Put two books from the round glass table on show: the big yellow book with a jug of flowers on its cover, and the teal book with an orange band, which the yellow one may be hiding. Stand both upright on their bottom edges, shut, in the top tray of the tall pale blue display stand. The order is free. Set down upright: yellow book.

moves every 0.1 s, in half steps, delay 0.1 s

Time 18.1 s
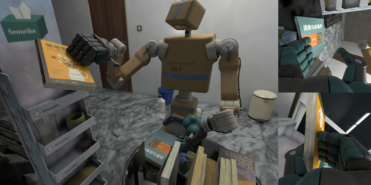C524 R434520403446500416554423465018t500443683i543487663m514487663r486487663l457487663e453584508 L536628408436559550453419536090t500559681i543444684m514444684r486444684l457444684e622614440

R466466489534518515500 Lm500501500
R467468493536518517500 Lm500501500
R467474493536516517500 Lm500501500
R467476495536512517500 Lm500501500
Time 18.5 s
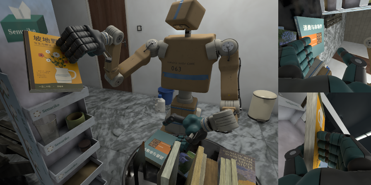C524 R425515401436516425556443440018t500443683i543487663m514487663r486487663l457487663e455573493 L536628408436559550453419536090t500559681i543444684m514444684r486444684l457444684e622614440

R468480497538510516500 Lm500501500
R468482499540510516500 Lm500501500
R471484500540508516500 Lm500501500
R471486502537506514500 Lm500501500
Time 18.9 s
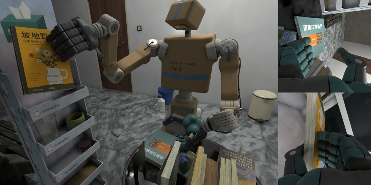C524 R417513400429531437556470423018t500444683i543487663m514487663r486487663l457487663e457564484 L536628408436559550453419536090t500559681i543444684m514444684r486444684l457444684e622615440

R473488501535504513500 Lm500501500
R477492500532502511500 Lm500501500
R481492499528500511500 Lm500501500
R484492501524500510500 Lm500501500
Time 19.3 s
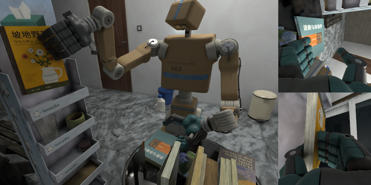C524 R411513400426541447556494417018t500444683i543487662m514487662r486487662l457487662e459556479 L536628408436559550453419536090t500559681i543444684m514444684r486444684l457444684e622615440

R486492502521500508500 Lm500501500
R492492502514500506500 Lm500501500
Lm500501500
Lm500501500
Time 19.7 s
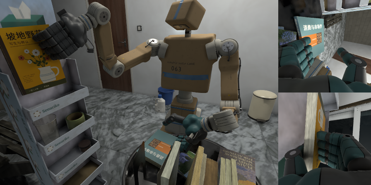C524 R408513400424544452556505417018t500444683i543487662m514487662r486487662l457487662e460553477 L536628408436559550453419536090t500559681i543444684m514444684r486444684l457444684e622615440

Lm500501500
Lm500501500
R505492503501500504500 Lm500501500
R503494503 Lm500501500
R500504506500500506500 Lm500501500
R495518510501500510500 Lm500501500
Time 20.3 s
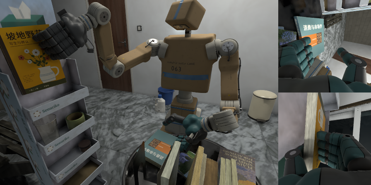C524 R408514400424543452556506417018t500444683i543487662m514487662r486487662l457487662e459555478 L536628408436559550453419536090t500559681i543444684m514444684r486444684l457444684e622614440

R491530511501498512500 Lm500501500
R491536511501498510500 Lm500501500
R496540509500498508500 Lm500501500
R500540506 Lm500501500
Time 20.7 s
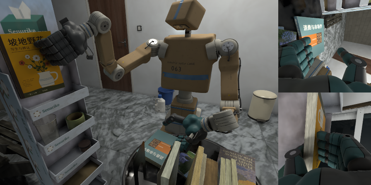C524 R406522401422539451556510418018t500444683i543487662m514487662r486487662l457487662e458564483 L536628408436559550453419536090t500559681i543444684m514444684r486444684l457444684e622615440

R504538505 Lm500501500
R504532505 Lm500501500
R503526503 Lm500501500
R501518504 Lm500501500
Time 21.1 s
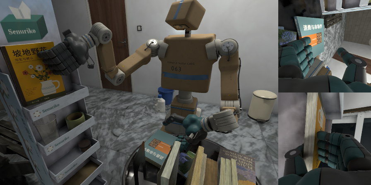C524 R405531402422538451557510418018t500444683i543487662m514487662r486487662l457487662e459571486 L536628408436559550453419536090t500559681i543444684m514444684r486444684l457444684e622614440

R503506503 Lm500501500
Lm500501500
Lm500501500
Lm500501500
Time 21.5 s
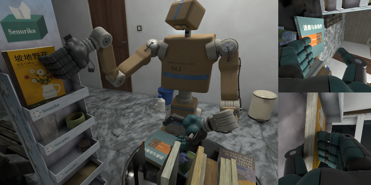C524 R405534402422538451557510418018t500444683i543487662m514487662r486487662l457487662e459572487 L536628408436559550453419536090t500559681i543444684m514444684r486444684l457444684e622615440

Lm500501500
Lm500501500
R503494503 Lm500501500
R505498503 Lm500501500
R505502503 Lm500501500
R505502503 Lm500501500
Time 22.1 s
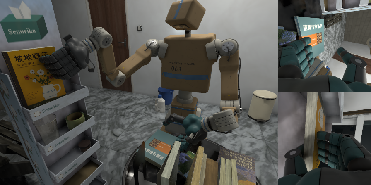C524 R405535402422539451557510418018t500444683i543487662m514487662r486487662l457487662e459573487 L536628408436559550453419536090t500559681i543444684m514444684r486444684l457444684e622615440

R503500503 Lm500501500
R503502503 Lm500501500
R505494503 Lm500501500
Lm500501500
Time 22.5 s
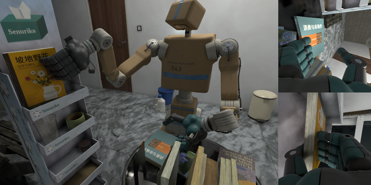C524 R405535402422538451557510418018t500444683i543487662m514487662r486487662l457487662e459574487 L536628408436559550453419536090t500559681i543444684m514444684r486444684l457444684e622614440

R502494501 Lm500501500
Lm500501500
Lm500501500
Lm500501500
Rt500509499i500506506m500506506r500506506l500506506 Lm500501500
Rt500498496i500512509m500512509r500512509l500512509 Lm500501500
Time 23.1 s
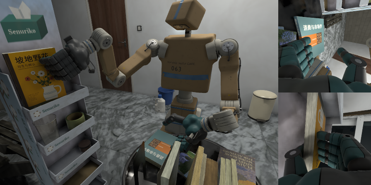C524 R405535402422539451557510418018t500444683i543487662m514487662r486487662l457487662e459573487 L536628408436559550453419536090t500559681i543444684m514444684r486444684l457444684e622614440

Ri500513509m500513509r500513509l500513509 Lm500501500
Ri500513508m500513508r500513508l500513508 Lm500501500
R502502499499500498500t500498498i500514507m500514507r500514507l500514507 Lm500501500
Ri500514507m500514507r500514507l500514507 Lm500501500
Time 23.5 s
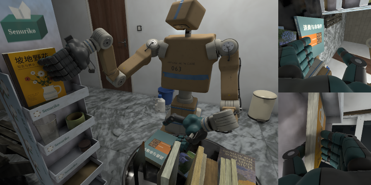C524 R405535402422538451556510418034t500442680i543502673m514502673r486502673l457502673e459574488 L536628408436559550453419536090t500559681i543444684m514444684r486444684l457444684e622614440

R502496501i500510505m500510505r500510505l500510505 Lm500501500
Ri500507504m500507504r500507504l500507504 Lm500501500
Ri500505504m500505504r500505504l500505504 Lm500501500
Ri500504503m500504503r500504503l500504503 Lm500501500
